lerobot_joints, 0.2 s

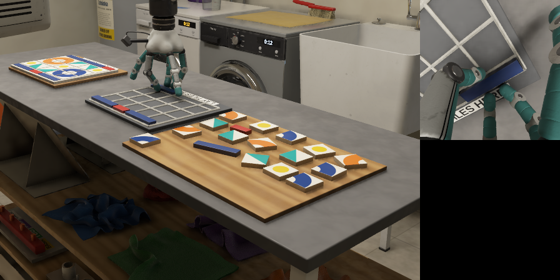R joints -9 74 58 0 48 25, 734 102 32, 0 0 -100, 96 -29 0, 29, tips 0 -24 147, 101 -33 138, 13 18 147, -13 17 147, -102 -33 138. Torso joints 868. Base. Camera -452 -782 436, 79 49 -36, 53 -85 1
{"j1.pos": -8.5, "j2.pos": 73.8, "j3.pos": 57.9, "j4.pos": 0.2, "j5.pos": 47.8, "j6.pos": 25.0, "grip.pos": 18, "thumb_x.pos": 0.0, "thumb_y.pos": -23.7, "thumb_z.pos": 147.5, "index_x.pos": 101.4, "index_y.pos": -32.8, "index_z.pos": 137.6, "middle_x.pos": 13.4, "middle_y.pos": 17.6, "middle_z.pos": 147.4, "ring_x.pos": -13.3, "ring_y.pos": 17.5, "ring_z.pos": 147.1, "little_x.pos": -101.8, "little_y.pos": -32.7, "little_z.pos": 138.4, "t1.pos": 868.0, "forward.pos": 0.0, "left.pos": 0.0, "turn_left.pos": 0.0}

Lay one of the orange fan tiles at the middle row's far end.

{"j1.pos": -8.5, "j2.pos": 72.5, "j3.pos": 59.1, "j4.pos": 0.2, "j5.pos": 48.1, "j6.pos": 24.9, "grip.pos": 19, "thumb_x.pos": 0.0, "thumb_y.pos": -23.7, "thumb_z.pos": 147.5, "index_x.pos": 101.5, "index_y.pos": -32.7, "index_z.pos": 137.5, "middle_x.pos": 13.7, "middle_y.pos": 17.6, "middle_z.pos": 147.4, "ring_x.pos": -13.3, "ring_y.pos": 17.5, "ring_z.pos": 147.2, "little_x.pos": -101.8, "little_y.pos": -32.6, "little_z.pos": 138.5, "t1.pos": 868.0, "forward.pos": 0.0, "left.pos": 0.0, "turn_left.pos": 0.0}
